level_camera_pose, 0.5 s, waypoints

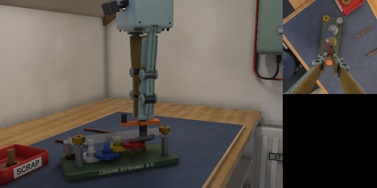R 3 133 653, 0 100 0, -37 0 93, 21. Camera 259, 0 16 99, 100 0 0
R501533413500600500463500593021

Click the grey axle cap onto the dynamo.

R501529413500600500463500593035
